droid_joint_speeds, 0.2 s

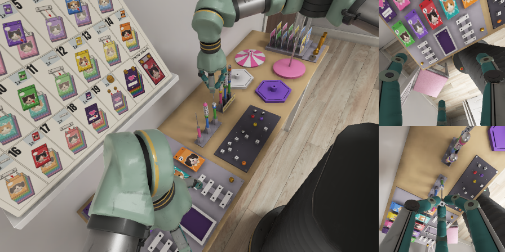R joints 101 23 -101 72 -112 104 15, 597 -143 209, 0 0 -100, -100 0 0, 10, tips 0 -12 146, 12 7 146, -12 6 146. L joints 109 56 -96 118 -114 114 -66, 420 270 257, 0 0 -100, 0 -100 0, 142, tips 0 82 147, 71 -41 147, -71 -41 147. Torso joints 343. Camera 282 303 699, 45 -42 -79, -79 -59 -14

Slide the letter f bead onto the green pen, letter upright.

[-0.10, -0.01, 0.01, -0.03, -0.03, -0.06, 0.19, 1.00, 0.000, 0.000, 0.000, 0.000, 0.000, 0.000, 0.003, 0.005, 0.001, 0.00, 0.00, 0.00, 0.00, 0.00, 0.00, 0.00, 0.00, 0.000, 0.000, 0.000, 0.000, 0.000, 0.000, 0.000, 0.000, 0.000, 0.000]
